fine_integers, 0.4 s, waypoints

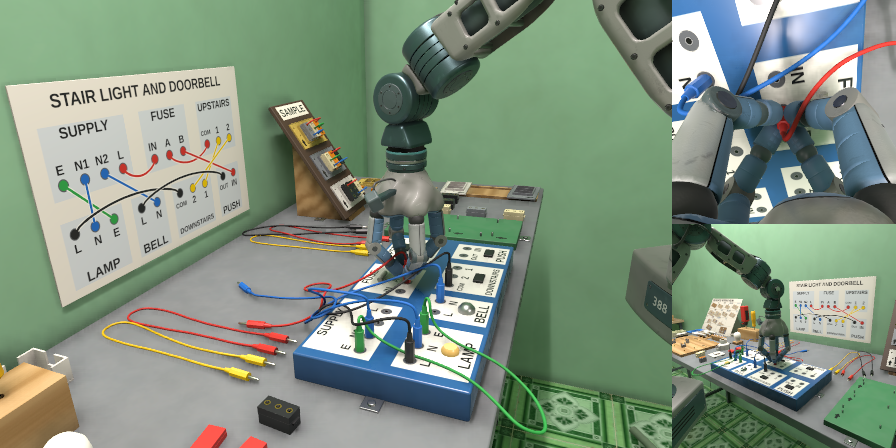R 425 -241 66, 0 0 -100, 0 -100 0, 8, tips 0 -15 154, 13 0 154, 0 13 154, -13 0 154. Base. Camera 651 449 396, -16 -93 -33, -98 18 -5
42474,-24139,6623,-31404,-33,15,804,0,-1450,15433,1328,0,15415,0,1254,15382,-1316,0,15438,0,0,0

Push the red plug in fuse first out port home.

42535,-24018,7200,-31369,-45,62,2658,0,-2247,15742,2653,0,15864,0,2266,15707,-2272,0,15733,0,0,2
